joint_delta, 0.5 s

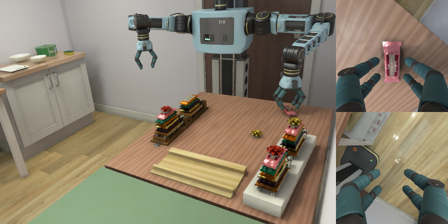R joints 103 68 -93 116 -81 96 -79, 418 -270 171, 0 0 -100, 61 -79 0, 44, tips 19 -30 131, 19 31 132, -19 29 131, -19 -29 131. L joints 62 91 -76 110 -94 77 143, 383 438 34, 0 0 -100, -54 84 0, 47, tips 18 31 131, 19 -31 131, -19 -31 131, -19 31 131. Torso joints 641. Base. Camera 1586 605 544, -76 -50 -41, -52 85 -8

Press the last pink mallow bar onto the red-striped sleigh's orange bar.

R500498500499500500500499t500500500i500500500m500500500r500500500 L480483487482487474509471t500490500i500510501m500510501r500490501 B500500500
